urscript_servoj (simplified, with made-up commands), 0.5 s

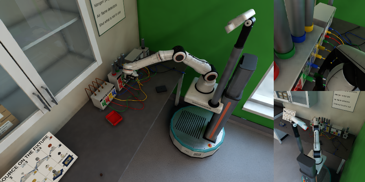R joints -31 47 65 -58 85 117, 751 272 940, 34 18 -92, 0 -98 -20, 0, tips 25 53 153, 26 81 155, 9 65 86, -15 62 77, -32 61 70. Torso joints 507. Base. Camera -7 1182 2049, 39 -55 -73, -86 -51 -7
servoj([-0.5480, 0.8129, 1.1262, -1.0107, 1.4882, 2.0339])
rq_move(255)
set_thumb([0.025, 0.053, 0.153])
set_index([0.026, 0.081, 0.155])
set_middle([0.009, 0.065, 0.086])
set_ring([-0.015, 0.062, 0.077])
set_little([-0.032, 0.061, 0.070])
set_torso([0.507])
set_base([0.000, 0.000, 0.0000])

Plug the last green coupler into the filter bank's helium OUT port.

servoj([-0.5471, 0.8108, 1.1280, -1.0107, 1.4879, 2.0332])
set_thumb([0.026, 0.064, 0.148])
set_index([0.028, 0.070, 0.149])
set_middle([0.009, 0.065, 0.087])
set_ring([-0.014, 0.062, 0.079])
set_little([-0.031, 0.060, 0.072])
set_base([0.000, 0.000, -0.0001])
